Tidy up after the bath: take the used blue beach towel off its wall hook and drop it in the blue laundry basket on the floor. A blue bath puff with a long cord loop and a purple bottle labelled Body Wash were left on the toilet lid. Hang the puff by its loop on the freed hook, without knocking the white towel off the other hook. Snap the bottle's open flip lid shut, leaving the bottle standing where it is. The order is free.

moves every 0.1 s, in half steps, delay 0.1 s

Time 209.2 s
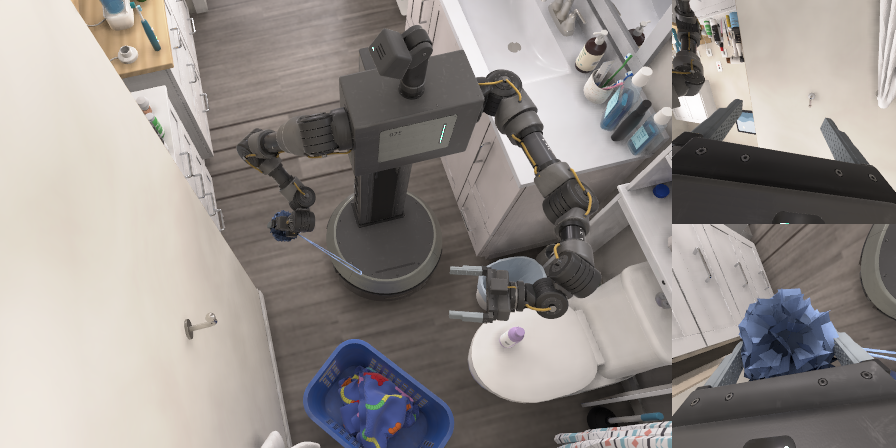C568 R435964437459588525591541503103e420882476 L556804330401510511487474404110e635808386

R590486418472514482500 L548488470525490527500
R592480419472512482500 L551488468527490528500
R592478421473512480500 L550490470525490527500
R591474423473512479500 L544490475520492521500
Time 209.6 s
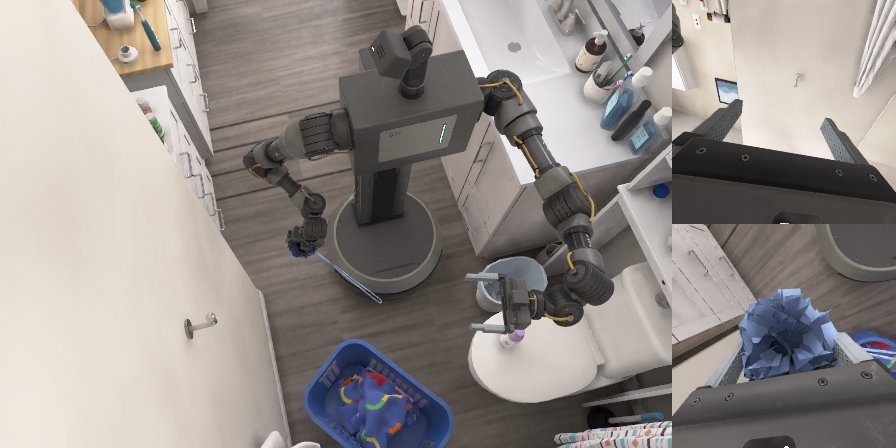C568 R453961419472596509595529485103e424888468 L566801323401490503498492400110e638814387

R589472428475512479500 L534494482515494518500
R557480456485508487500 L518496491
L505500497503498503500
L498498499
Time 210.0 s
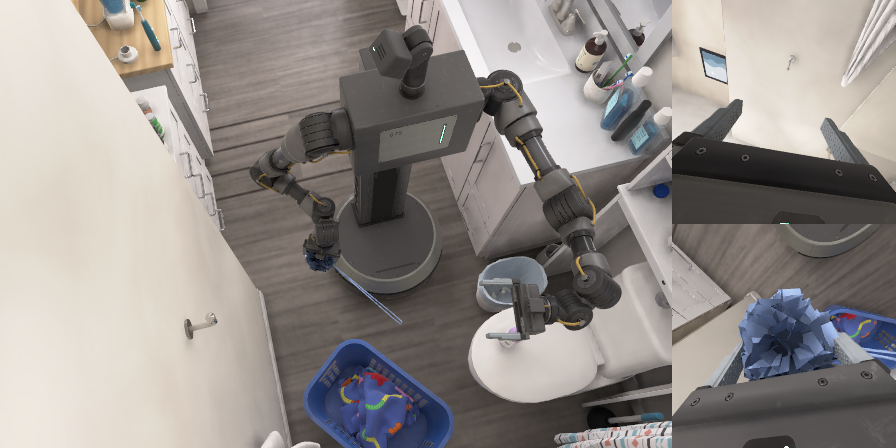C568 R469956405484599496596515474103e429893461 L573800319403478497502503400110e638818387

hold
hold
hold
R537484472490504492500e503506473
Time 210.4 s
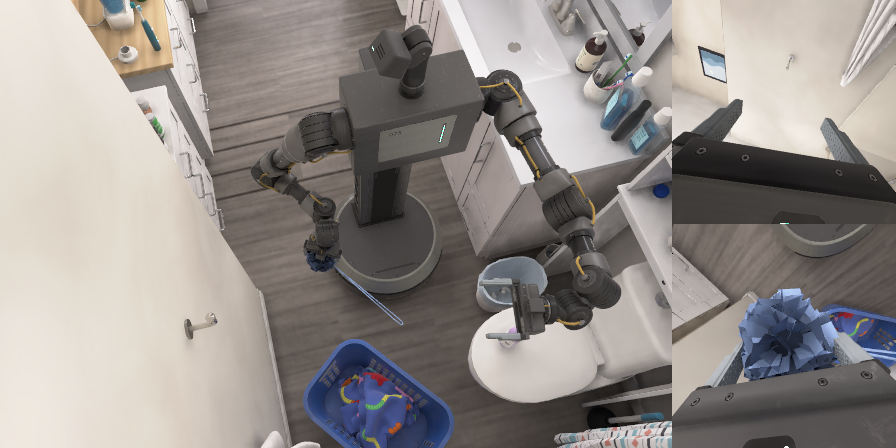C568 R470956405485599495596514474103e430893462 L573800319403478497503503400110e639819387

R574468442480508483500e513516456
R592454427476512477500
R593452430477512475500
R594446432477512475500
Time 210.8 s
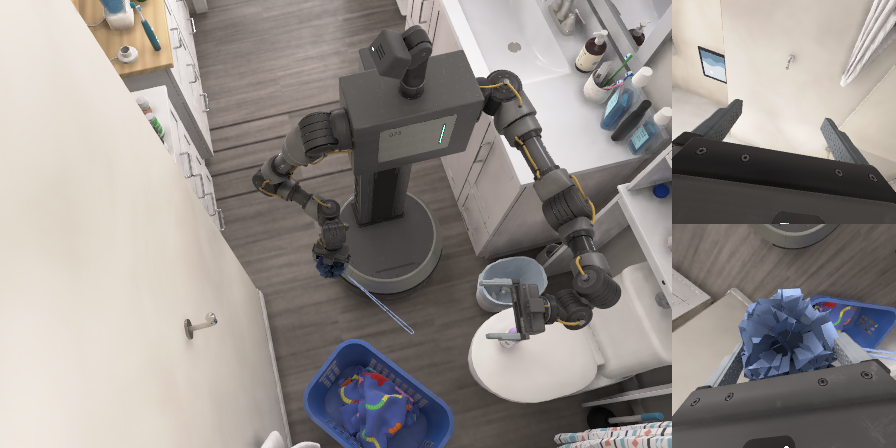C568 R481951396493599485595502468103e432895455 L573800319403478497503503400110e639819387

R591442435477510475500
R587438436477510473500
R587436436478510472500 L500500500
R584432437478510472500
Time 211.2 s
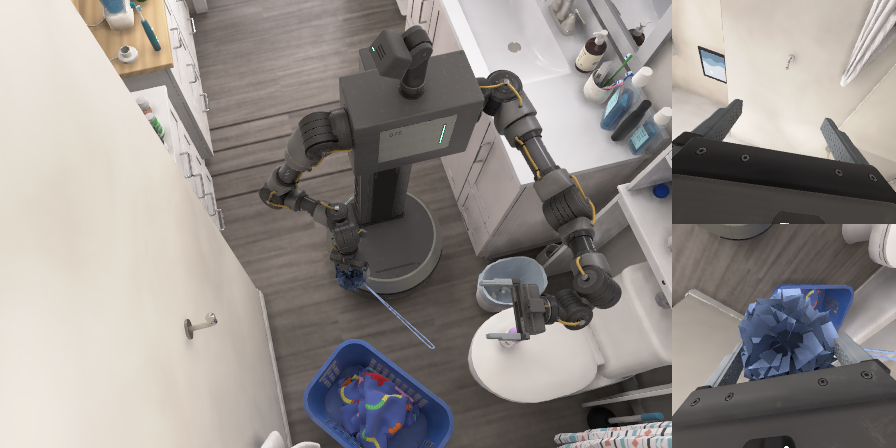C568 R499939382508595469591480462103e438899445 L573800319403478497503503400110e639819387

R583428439476512471500
R581422440476512471500
R575420439478510470500
R573418440479510468500e540506454
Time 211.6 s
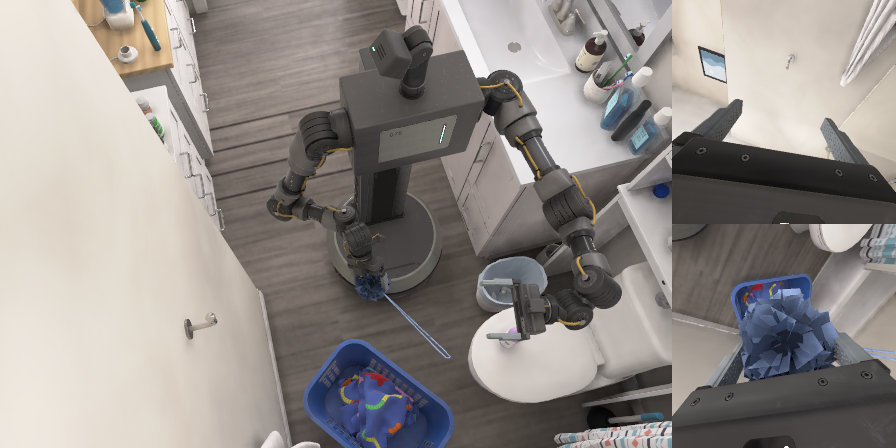C568 R516925369522585453581457460103e443900433 L573800319403478497503503400110e639819387

R571416444477512467500e526496441
R564410439477512469500e518488434
R563410445479510468500e516484427
R552416450480508470500e520482427
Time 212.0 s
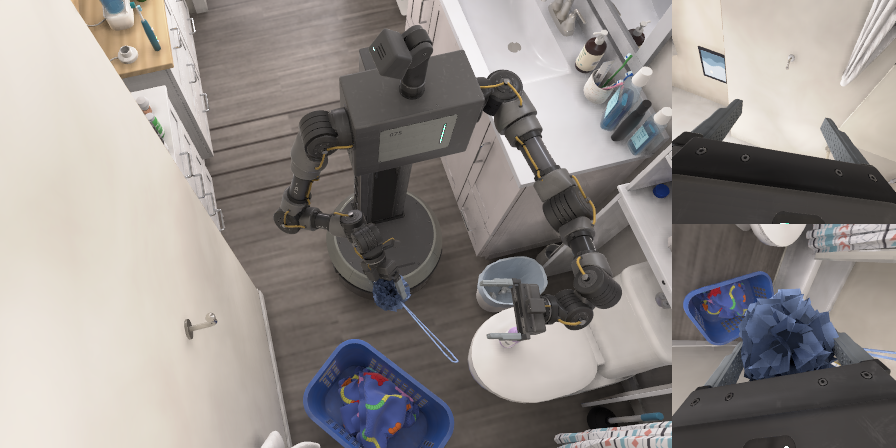C568 R531906355537568437564432464103e451899419 L573800319403478497503503400110e639819387

R544424458484508473500e543496453
R540428463485506476500e549504474
R540420456484508473500e535496465
R542406451481510468500e527488456
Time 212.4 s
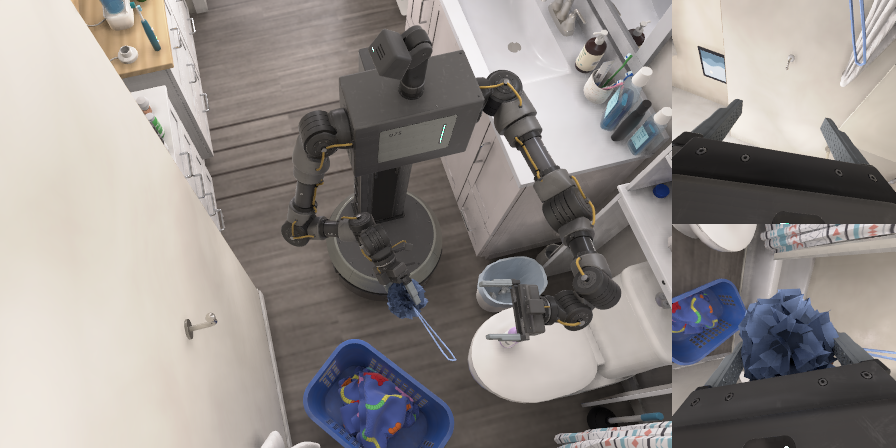C568 R540892347544555429550419469103e457899412 L573800319403478497503503400110e639819387

R540396448480508466500e530484455
R537394451480508464500e531484458
R534392454480506464500e531484458
R531388458478506463500e533482456
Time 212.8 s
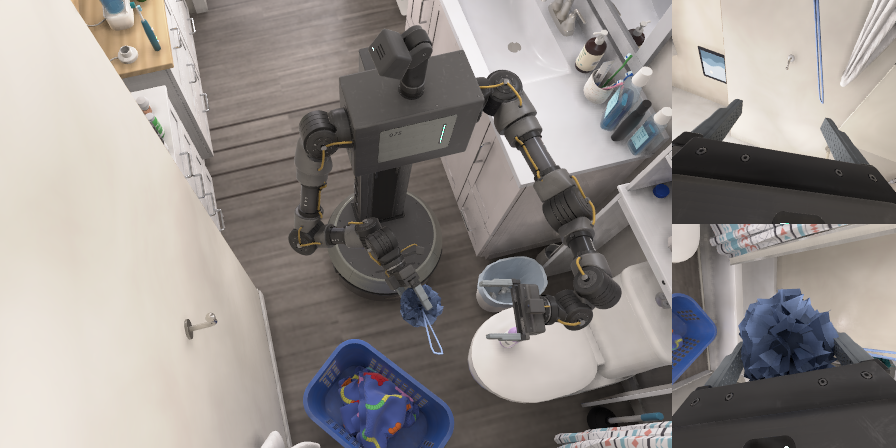C568 R547872336549534420528407478103e464896403 L573800319403478497503503400110e639819387

R526388460480506464500e535480459
R521388461480506464500e534478461
R516386463480504464500e533476463
R511386468480504464500e533476463
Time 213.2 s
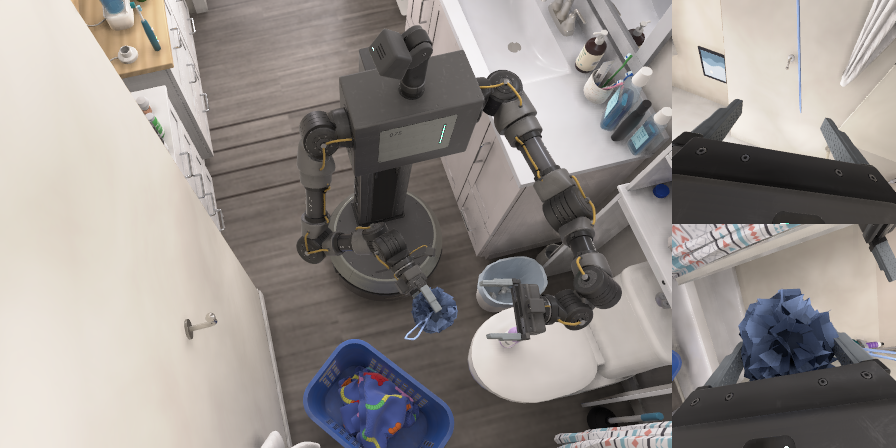C568 R553849328551509415503400491103e471892394 L573800319403478497503503400110e639819387

R508384471480504464500e533474463
R503384472480504464500e533470463
R500386475482502465500
R494386479482500465500
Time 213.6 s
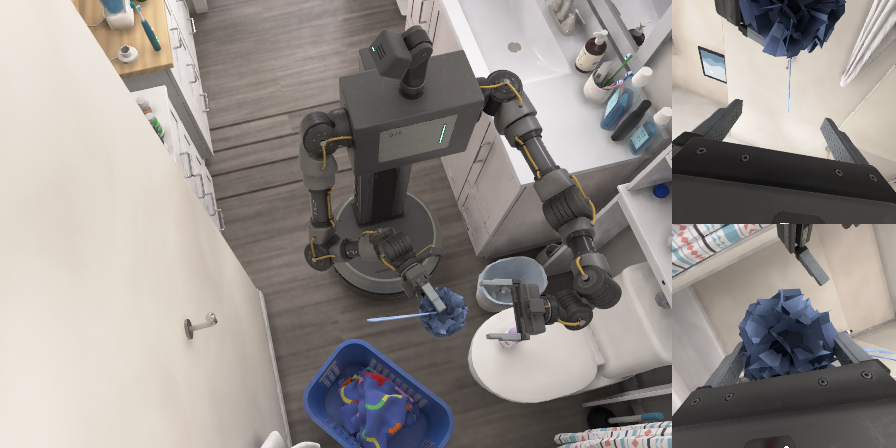C568 R555826321548484414478403505103e478886386 L573800319403478497503503400110e639819387

R489386482480500464500
R488390485482500465500e528468467
R488412492484500472500
R491436497490500480500
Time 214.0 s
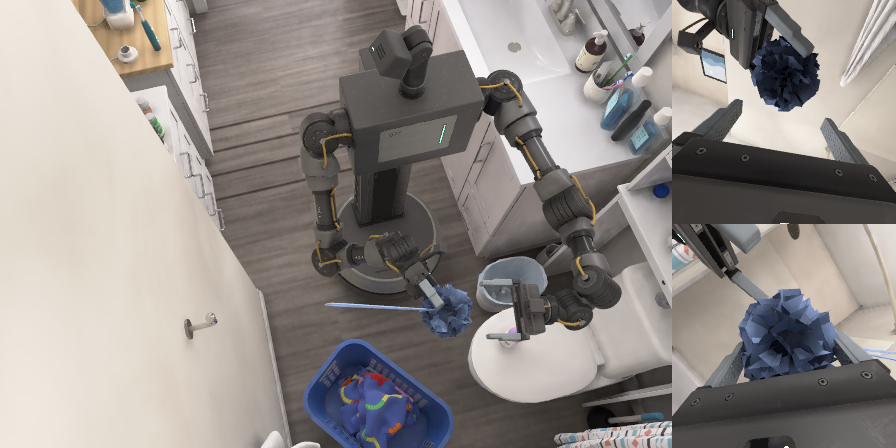C568 R553802317541462417454413517103e484880379 L573800319403478497503503400110e639819387

R492466497493500489500
hold
hold
hold
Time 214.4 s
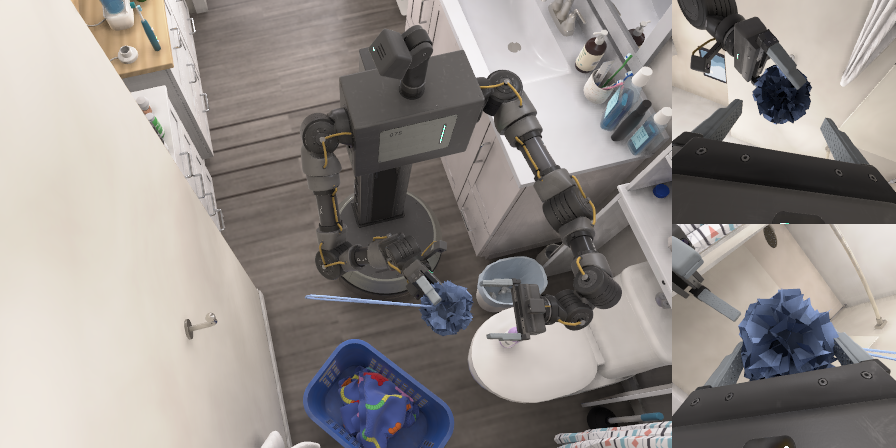C568 R552794316537454420446419522103e486877377 L573800319403478497503503400110e639819387

hold
E509494
E531477
E564452
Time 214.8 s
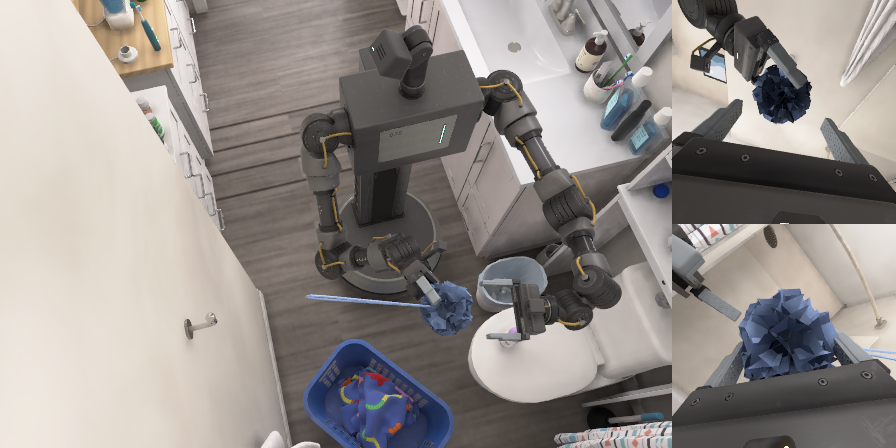C568 R552794316538454420446418522103e486877377 L573800319403478497503503400110e639819387

E597427
E622409
E634399
E633400
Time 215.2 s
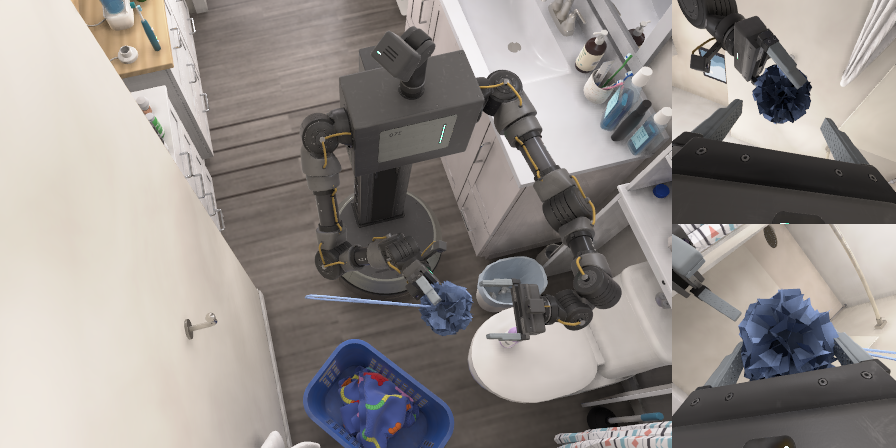C568 R552794316538454420446418522103e486877377 L573800319403478497503503400110e639819387

E618411
E592432
E557458
hold
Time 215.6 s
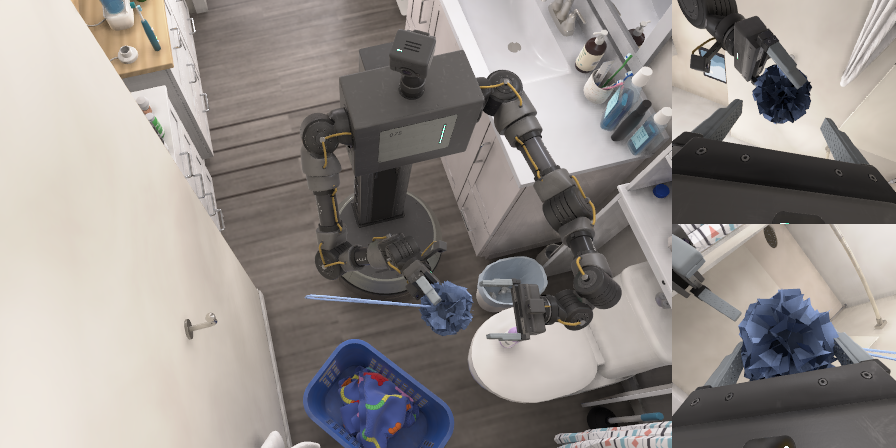C568 R552794316538454420446418522103e486877377 L573800319403478497503503400110e639819387

hold
hold
hold
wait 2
L488496501
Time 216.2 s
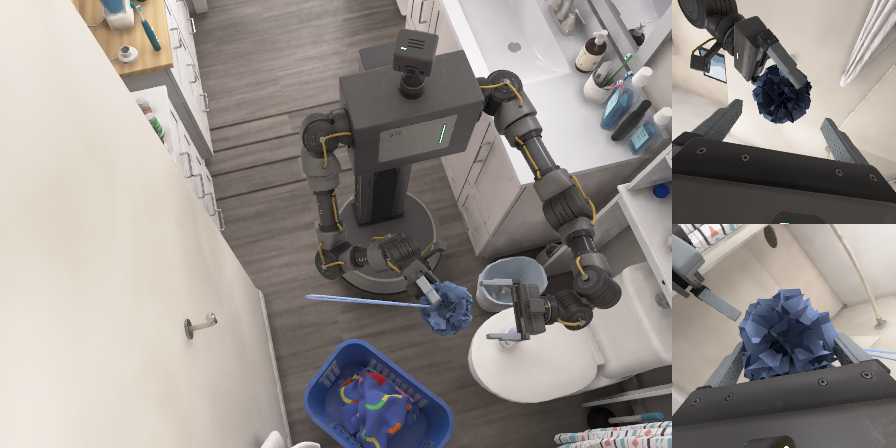C568 R552794316538454420446418522103e486877377 L573800319403478497503503400110e639819387

L475492500
L455488501
L442486500
L440486499
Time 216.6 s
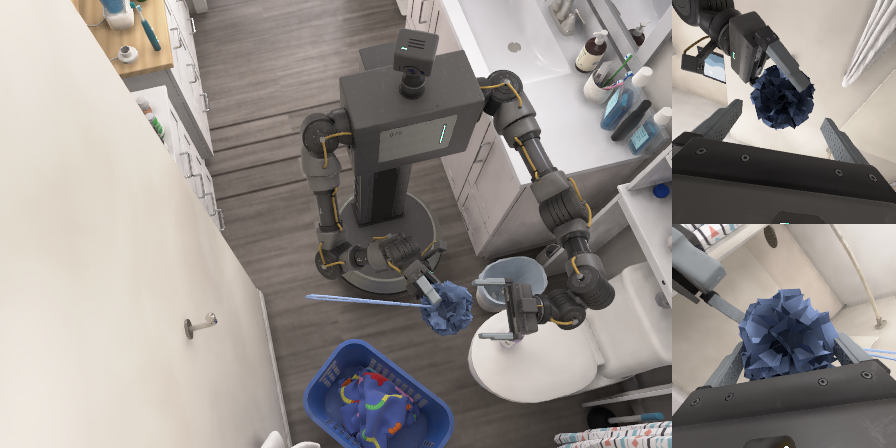C568 R552794316538454420446418522103e486877377 L565798319402478497503503400110e635821386

L444486500
L452486500
L459490500
L465492499
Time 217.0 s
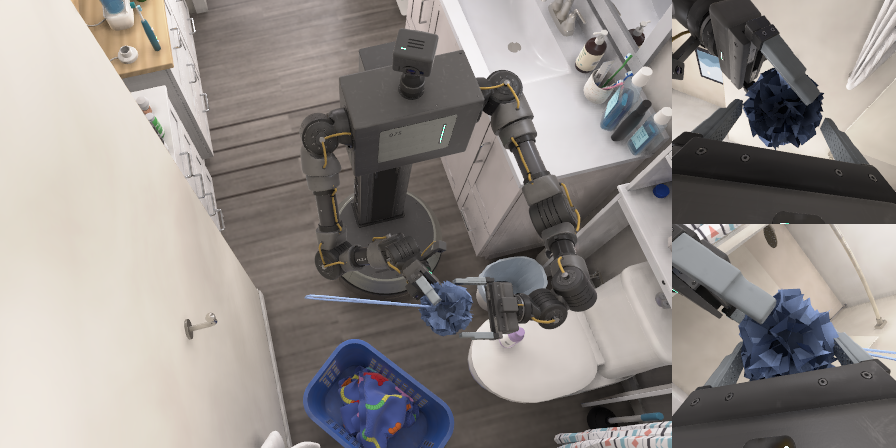C568 R552794316538454420446418522103e486877377 L556796319403478497503503400110e630823385

L467492498
L467492498
L467490498
L474492496
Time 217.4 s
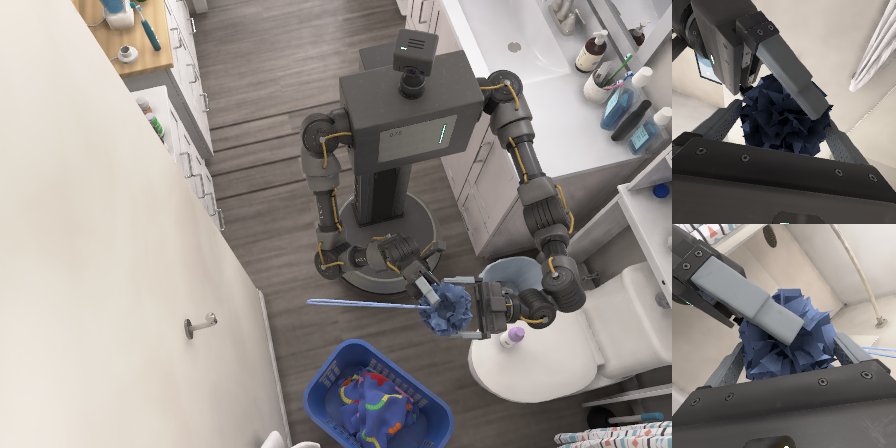C568 R551794316538454419446419521103e486877376 L549795319402478497502503400110e626823384

L483492496
L489494497500498502460
L491496498500500502460
L491496498500500500460
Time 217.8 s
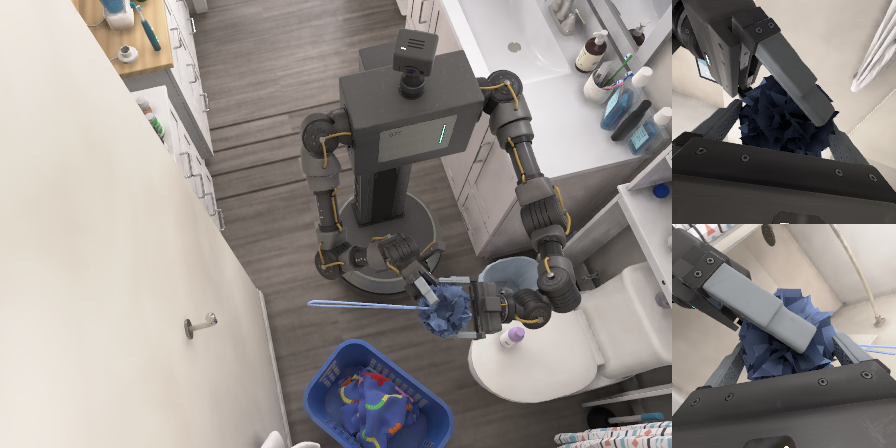C568 R550794315536454419446419522103e486877376 L547794319403477498502503400107e624823383

L491496498500498500460
L491496498502498500490
L491496498502500500490
L493496498500500500490
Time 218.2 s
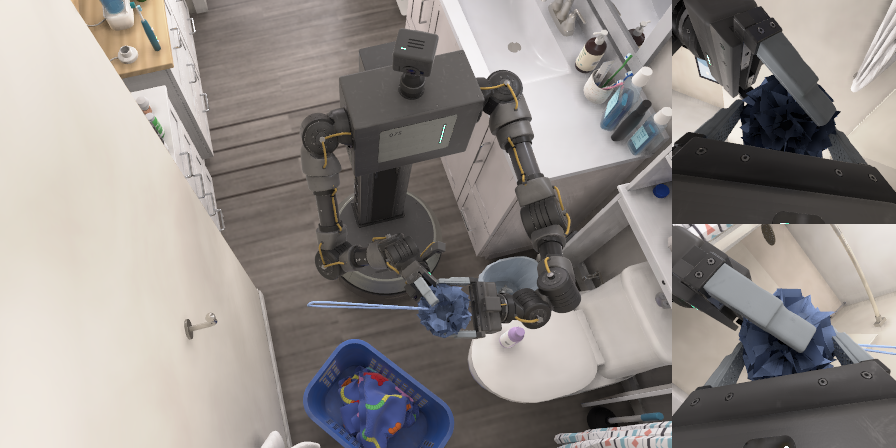C568 R550794315536454419446419521103e486877376 L547794319403478497502503400106e624823383

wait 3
L491496498
hold
hold
L494496501500498500514
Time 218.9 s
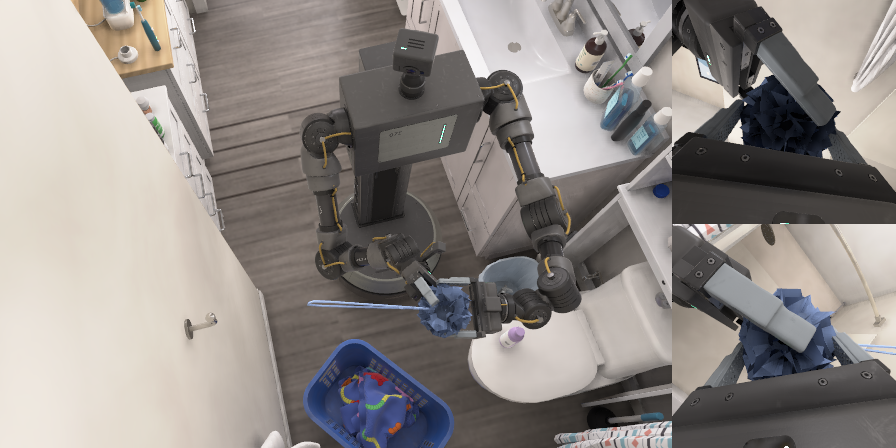C568 R550794315536454419446419522103e486877376 L547794319403478497502503400106e624823383

L497498505
L497498505
hold
L492496502
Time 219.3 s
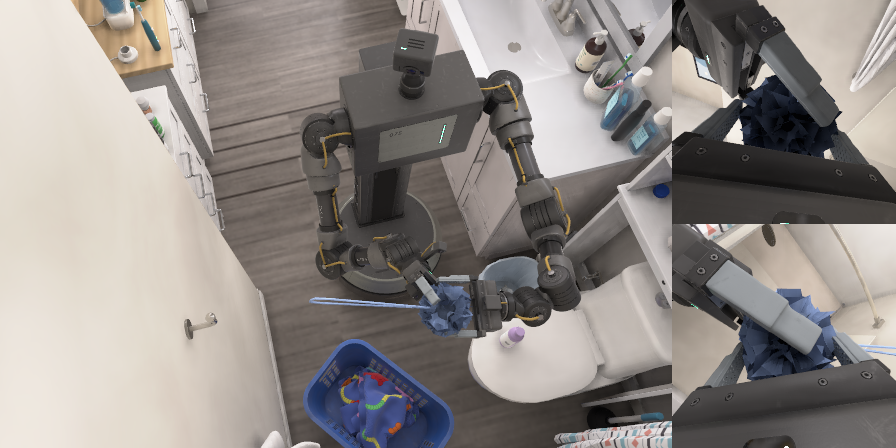C568 R551794316536454419446419523103e486877377 L547794320403478496504503400110e625825384

L486496502
hold
L490496502500502500460
L494496501498504500460
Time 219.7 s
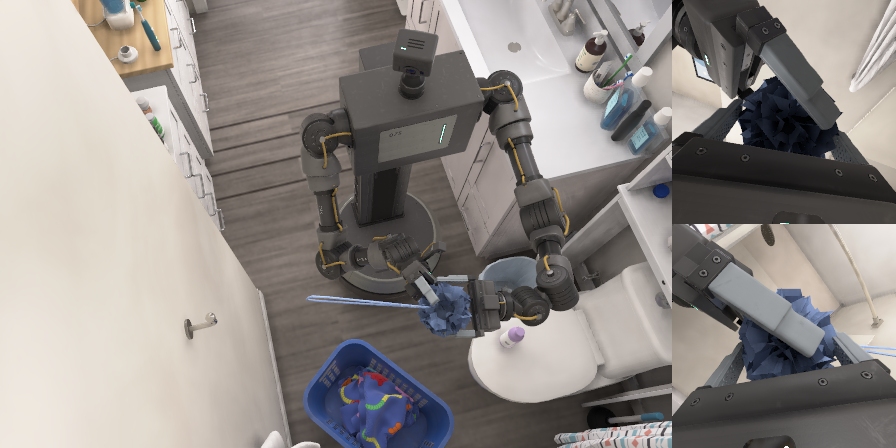C568 R551794316536453419446419523103e487877377 L546794320403478495504504400110e624826384

L494496501498504500460
L492496502498502500460
L492494502498502500490
L493494504498502500490
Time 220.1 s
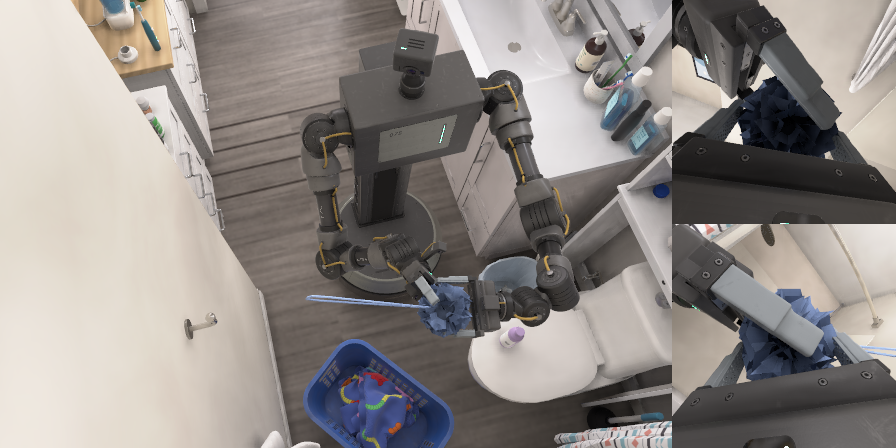C568 R551794316536453419446419523103e486877377 L546794319402478496504504400107e624825384

L495494503498502500490
hold
R509504504502496501500 L494496501
hold
hold
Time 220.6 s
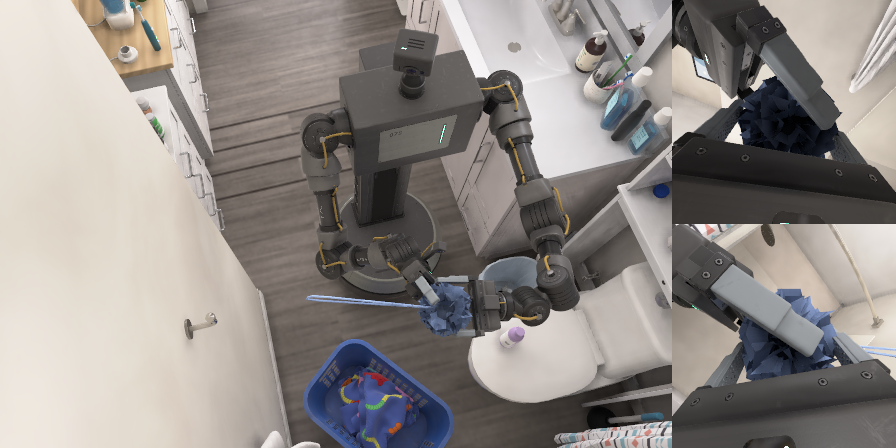C568 R551794316536453419446419523103e487877377 L546794319402478496504504400107e624825384

hold
R505502503500498502514 L499496502
R502498501500500502500 L502498501500500500500
R500498500 L502498500500500500500
R498500500500500500500
R495504505
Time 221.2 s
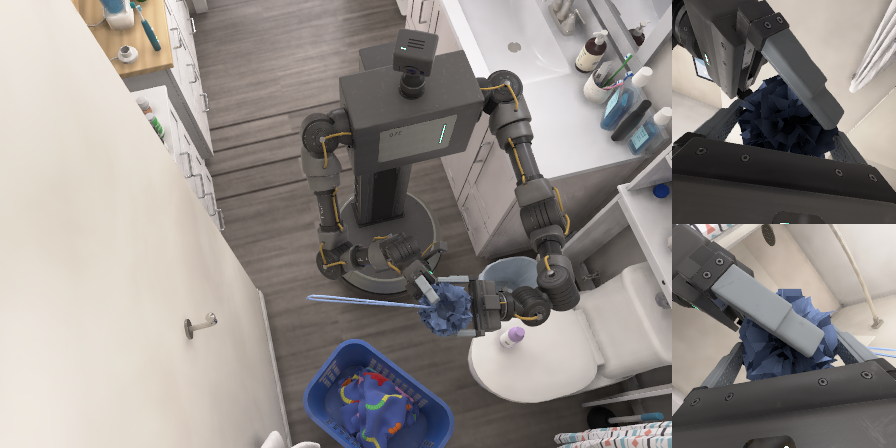C568 R551793316536454419447419523110e487877377 L546794319403478496503504400107e624825384

R493508514
R487516530 L500500502
R482522542
R478528551
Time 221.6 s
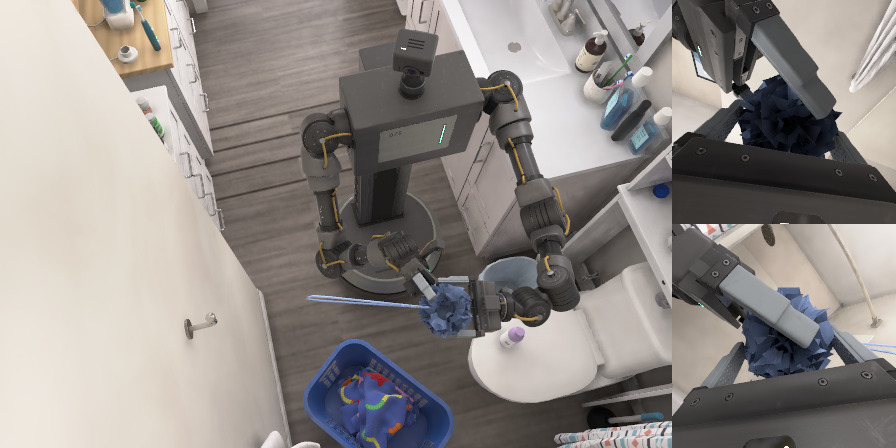C568 R549795318536453419447419523110e486879379 L546794319402478496503504400107e624825384

R473526546
R458516515504506501500e481516515
R440504476510512499500
R424494451514516498500
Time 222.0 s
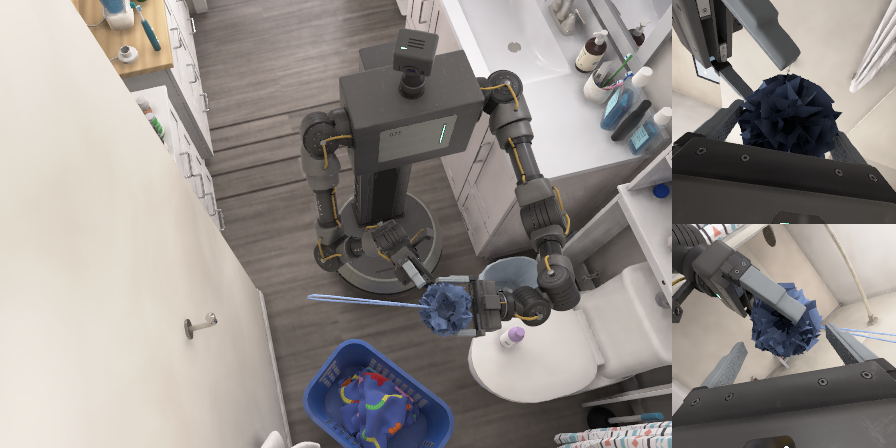C568 R542800326534455418447418523110e483885384 L547794320403478496503504400107e624825384

R409490445516516498500
R402486449518516497500
R395482455517518496500
R395480461517518494500e474470470
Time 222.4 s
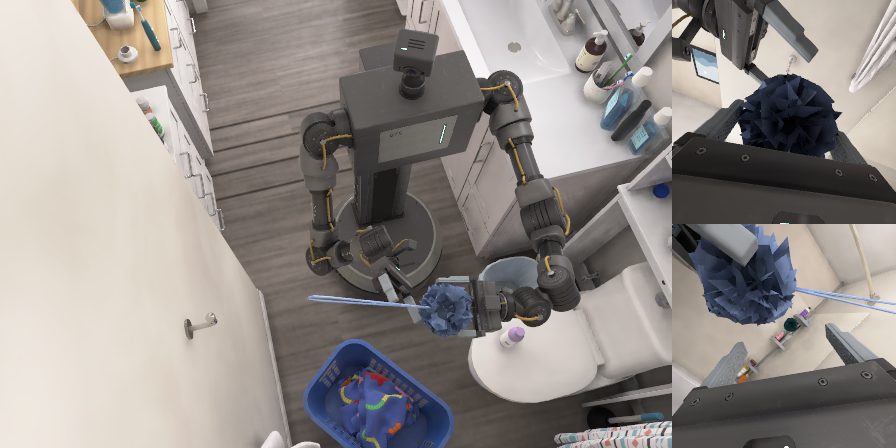C568 R526798316525463411448417520110e478882381 L547794319403478496503504400107e624825384

R396476467516516492500e471466468
R397472471516514490500
R397466477515514488500
R399460483514512488500 L494496501493496498500
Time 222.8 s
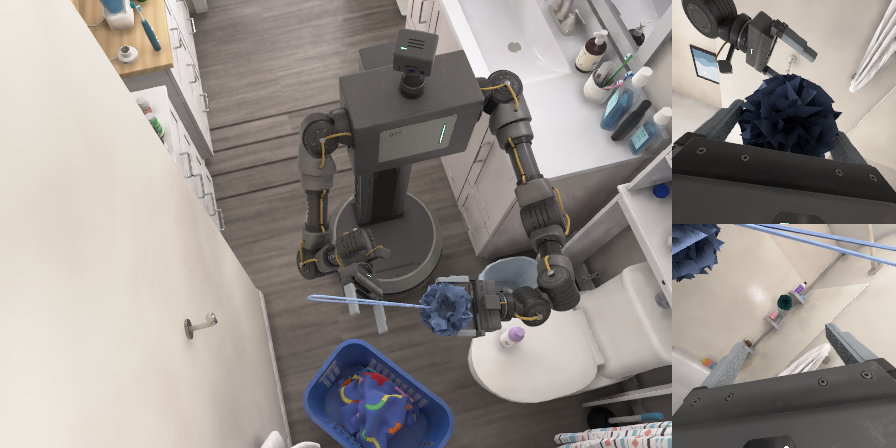C568 R505794309513473405446418516110e471875375 L547794319403478496503504400107e624825384

R401456486513510486500 L490490502486494493500
R402448490511508487500e458434457 L482484503478488487500
R407440493511506487500e454426458 L476482504471486485500
R411432492509506487500e475420457 L472480505469484483500
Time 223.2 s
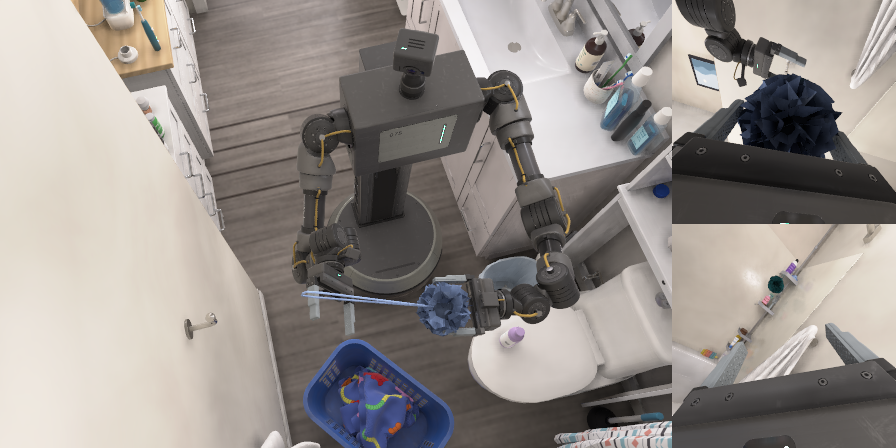C568 R485785307505481402439422513110e467865367 L545792320402482493508495400107e624825384

R417428488510504489500e495416458 L474478503468484481500
R422430485512502491500e502414460 L476478502468482481500
R416436480515504492500 L478478502467482484500
R408450478516504492500 L476480502467484484500
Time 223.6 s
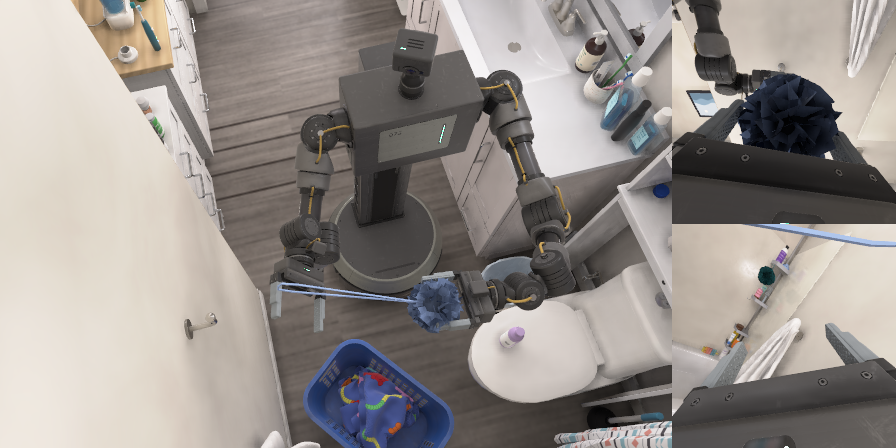C568 R468771305501488401434426509110e465848358 L539788320402492485517472406107e625823384

R399466483516502490500 L474480503469484483500
R394478490517500485500 L474478503468484481500
R398486497516500483500 L476478502468484481500
R416490503513500484500 L478478502469484483500
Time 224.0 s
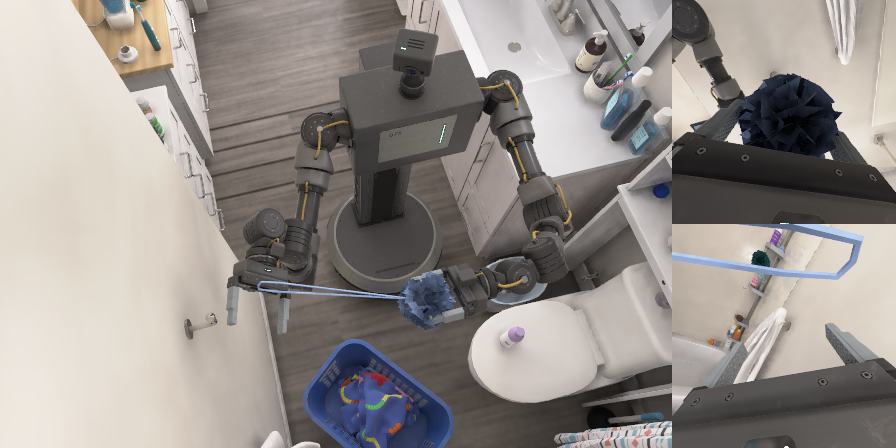C568 R448763301499499400428431501110e461833354 L534784321403499474523448417107e625820383

R437494504507500488500 L478478504467484484500
R466498503 L478476502467482484500e506474499
L478476502469482483500e501472498
R502500500502502500500 L478476502469484483500
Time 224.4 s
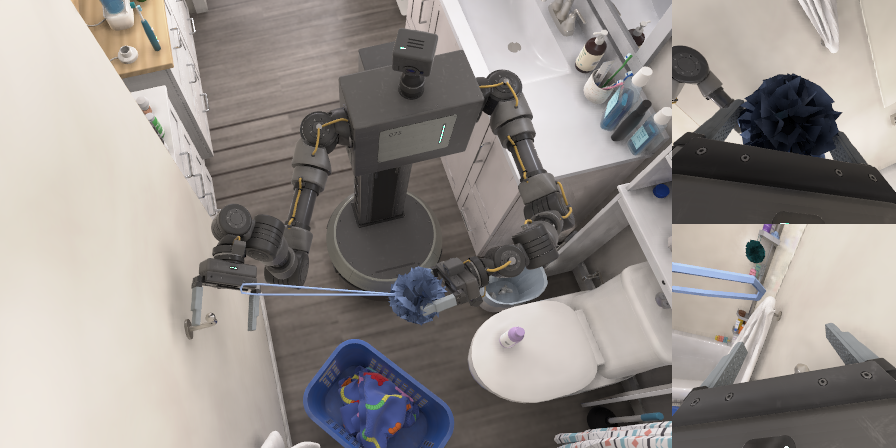C568 R434762302500505400422437496110e456826354 L529779321407503463524428435107e625816383

L478476502469484483500
L478476502466484482500
L476476504466484482500
L478476504469484483500
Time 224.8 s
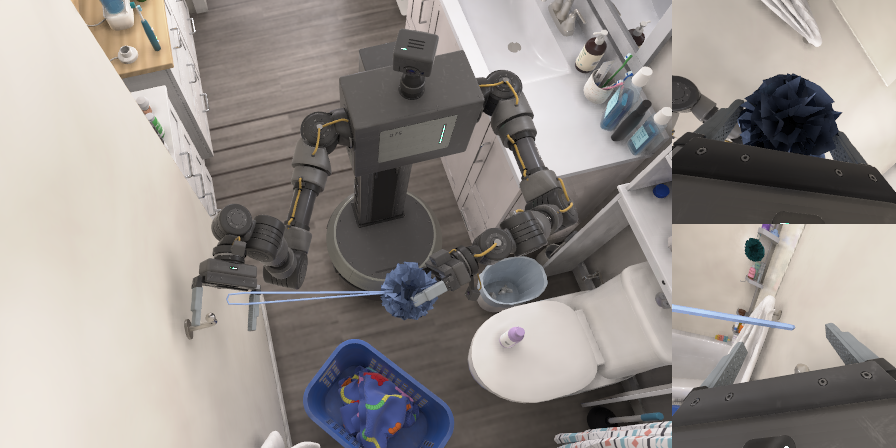C568 R434762302499506400422438496110e455826354 L524775321413504452521413456107e624811383

L480476503471484485500
L484482502476488488500
L488486501483492492500
L494494501491496496500
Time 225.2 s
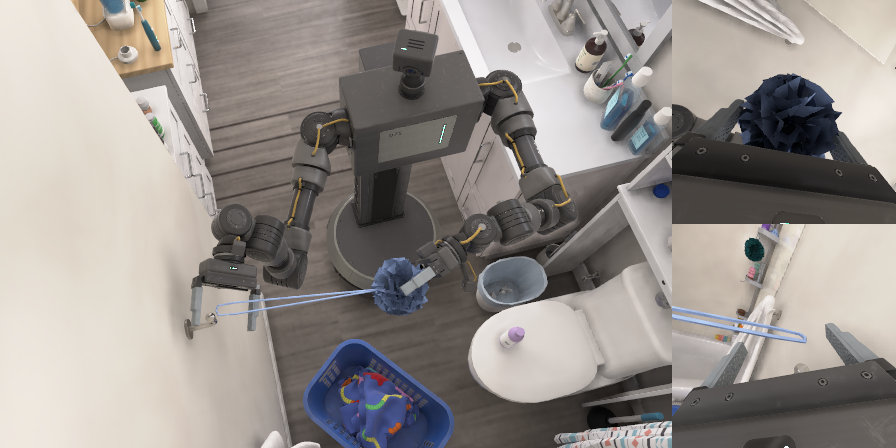C568 R434762302499506400422437497110e455826354 L520770322418502442514404476107e622806383

L500496500498498499500
L502500500
hold
hold
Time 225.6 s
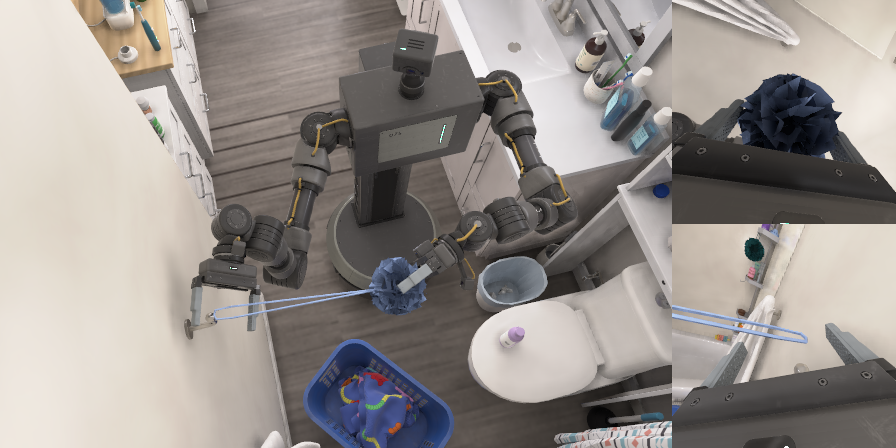C568 R434762302499506400422437497110e455826354 L520769321420502441512403480107e621805383

L494498500498500499500
R499500502499498496500 L484498496495502497500
R499504502496496491500 L473496490493502496500
R497506505494494485500 L466496488492504494500
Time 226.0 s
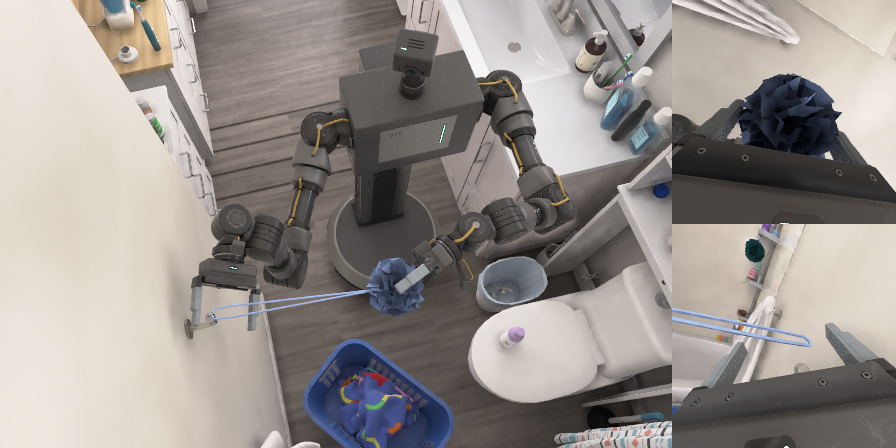C568 R434762302500506400421439496110e455826354 L518769321419502441511402482107e620805382

R497508505495494479500 L465498486490504492500
R497506505494494477500 L468500488490502494500
R499506504493494479500 L472502489491502496500
R499506504493494481500 L479506491493502496500
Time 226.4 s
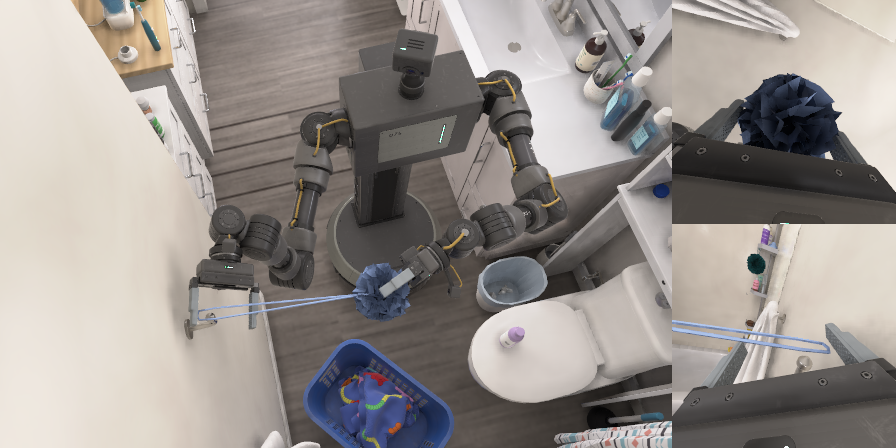C568 R433764303505500400413451495110e459827353 L510769318418501443506401489107e615803382

R499506504493494481500 L483510492493502498500
R499506504495494481500 L488512493494502500500
R499504504496496484500 L492512494496502499500
R499502502498498490500 L495508495
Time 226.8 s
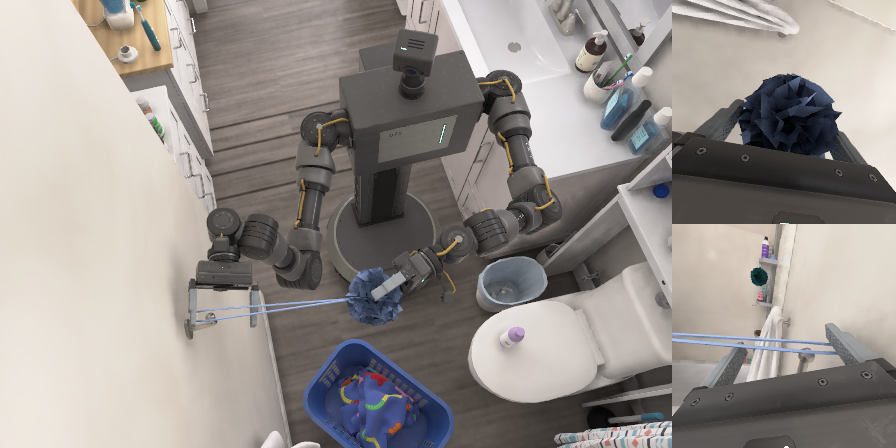C568 R433765304509495401408462493110e464826353 L507771316417500444504400493107e611803381

L496504499498500499500
hold
hold
hold
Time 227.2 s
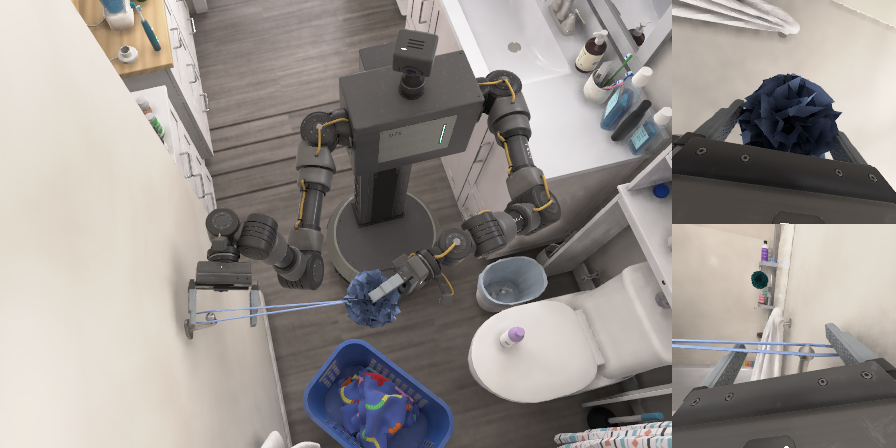C568 R433765304509494401407465493110e465826352 L506772316417500444504400495107e611804381

hold
R500500500500498494500
R498502500501498487500 L498502500
R496506499502498483500 L496506499
R493512498503500481500 L495510495501500498500
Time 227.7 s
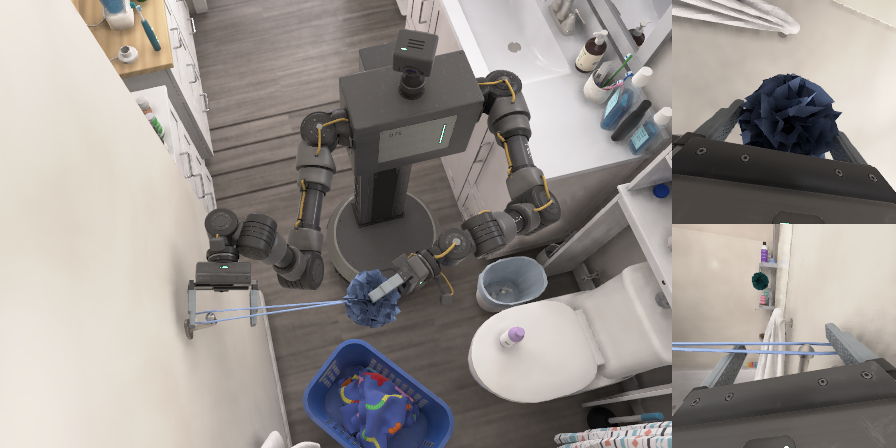C568 R433765304510493401405470492110e465826352 L506772316417500444504400495107e611804381

R492516494506500482500 L492512494503500495500
R487522491505500480500 L490514492504500493500
R485526489505500478500e506510500 L489520490
R484528487504500476500e510510499 L486522487
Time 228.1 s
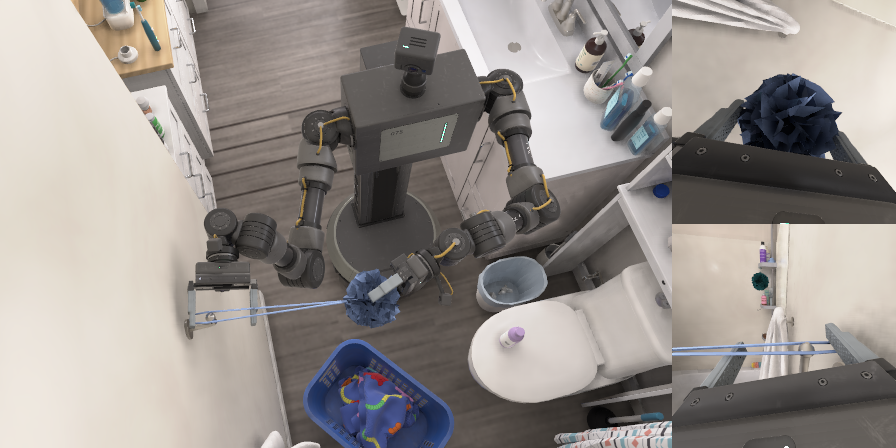C568 R433766304510494401404474491110e465826352 L506772316417500444503400495107e609804381

R484528487506500474500e506512500
R484528487506500474500e500514502 L488520486506500490500
hold
hold
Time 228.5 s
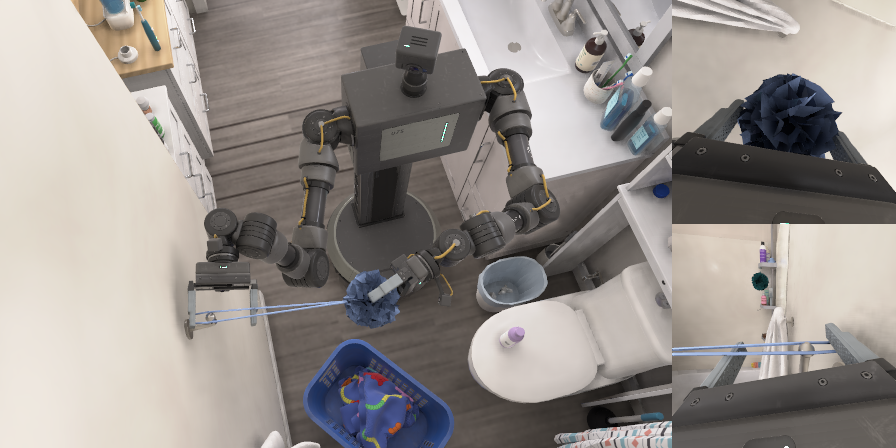C568 R433766304510494401404473492110e467825352 L506773316417499444504400495107e609805381

R482532486507500471500 L485522491
R480534487510500466500 L481524499508496490500
R480536485512500466500 L478526512510492489500
R479538483512502466500 L477528522512490491500
R481536482512504466500 L480526526512490491500
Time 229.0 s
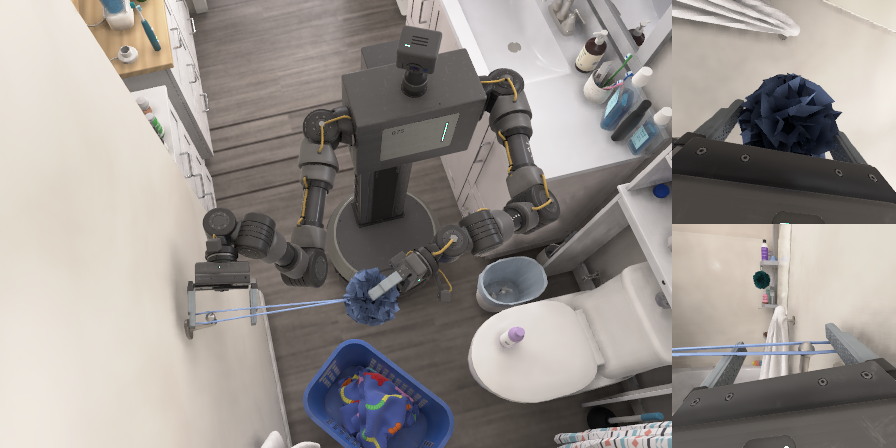C568 R433766304512496401404473489110e465825352 L506773318419500441504400494107e609805381

R485536481513508464500 L485522522512492489500
R489534482513510464500 L491520515510494489500
R491532482512512466500 L496520516510494491500
R493532481512514468500 L491522531511490493500
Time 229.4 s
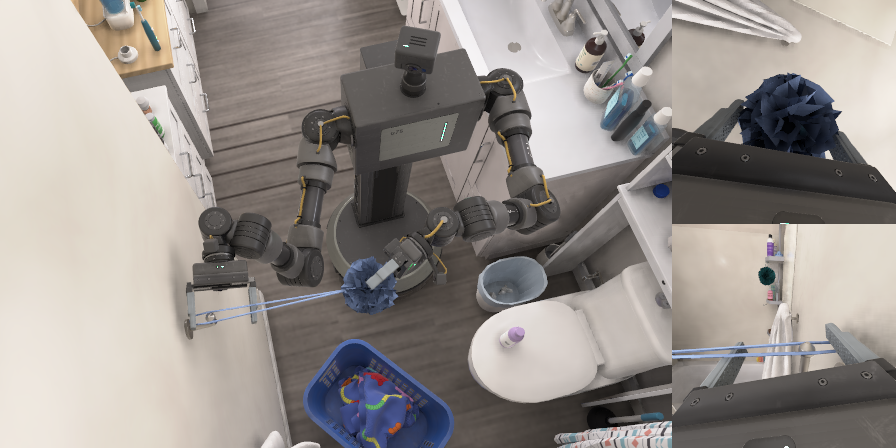C568 R433766304517499401405473484110e464824352 L505773323424502435505401491107e610805381

R493534481515518469500 L486520549511486493500
R495534479517522471500 L479520563511484495500
R494534477518528475500 L477524564509484496500
R492534475 L482536550507494494500
